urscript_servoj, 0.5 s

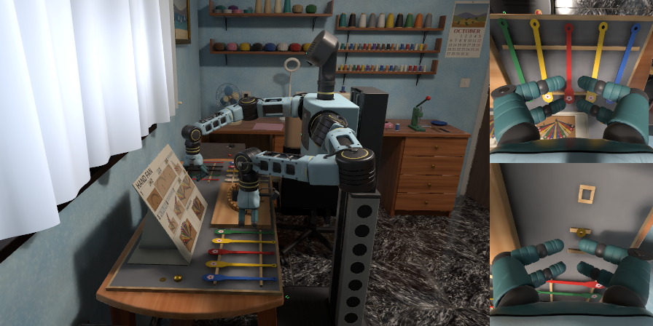R joints 87 18 -105 60 96 -76 35, 576 -121 69, -1 -1 -100, 99 11 -2, 17, tips 19 -16 109, 19 16 109, -19 15 109, -19 -15 109. L joints 113 99 -123 133 81 -85 -55, 326 360 114, 0 0 -100, 0 100 0, 14, tips 19 15 109, 19 -15 109, -19 -15 109, -19 15 109. Torso joints 684. Base. Camera 308 1338 662, 3 -95 -32, -100 -3 1
servoj([1.5213, 0.3142, -1.8335, 1.0485, 1.6719, -1.3209, 0.6138]) # right
rq_move(217) # right
set_thumb([0.019, -0.016, 0.109]) # right
set_index([0.019, 0.016, 0.109]) # right
set_middle([-0.019, 0.015, 0.109]) # right
set_ring([-0.019, -0.015, 0.109]) # right
servoj([1.9706, 1.7225, -2.1400, 2.3135, 1.4070, -1.4806, -0.9525]) # left
rq_move(222) # left
set_thumb([0.019, 0.015, 0.109]) # left
set_index([0.019, -0.015, 0.109]) # left
set_middle([-0.019, -0.015, 0.109]) # left
set_ring([-0.019, 0.015, 0.109]) # left
set_torso([0.684])
set_base([0.000, 0.000, 0.0000])

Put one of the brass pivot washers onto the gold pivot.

servoj([1.4416, 0.2396, -1.8442, 0.8575, 1.6819, -1.2595, 0.6159]) # right
set_index([0.019, 0.017, 0.109]) # right
set_middle([-0.019, 0.015, 0.108]) # right
set_ring([-0.019, -0.015, 0.108]) # right
servoj([1.9684, 1.7219, -2.1428, 2.3126, 1.4049, -1.4769, -0.9525]) # left
rq_move(223) # left
set_index([0.019, -0.016, 0.109]) # left
set_middle([-0.019, -0.016, 0.109]) # left
set_ring([-0.019, 0.016, 0.109]) # left
set_torso([0.686])
set_base([0.000, 0.000, 0.0005])
